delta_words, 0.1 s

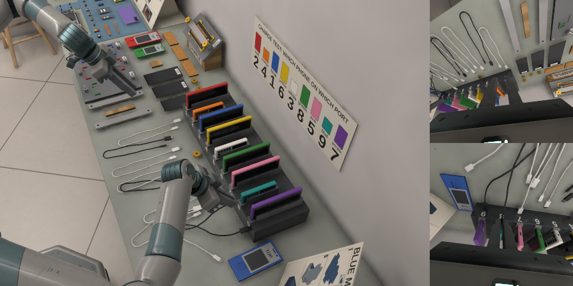R 45 1014 654, 53 82 23, -40 0 92, 7. L -286 911 1039, 52 85 8, -15 0 99, 24. Base. Camera 1122, 0 75 66, 100 0 0

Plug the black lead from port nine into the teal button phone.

R right 4 away 2 close 7 B500500500
